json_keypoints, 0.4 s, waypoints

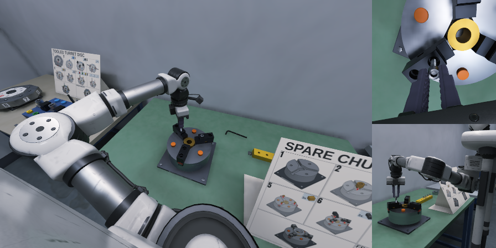R 642 206 197, 1 0 -100, -79 -61 0, 15. Base. Camera 247 29 613, 67 25 -70, 35 -94 0
{"arm": {"points": [641.0, 206.2, 316.9, 655.4, 216.4, 197.0, 627.8, 195.1, 196.9]}, "base": [0.0, 0.0, 0.000]}

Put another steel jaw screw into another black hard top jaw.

{"arm": {"points": [640.2, 205.7, 309.9, 648.9, 211.4, 189.9, 632.9, 199.0, 189.9]}}
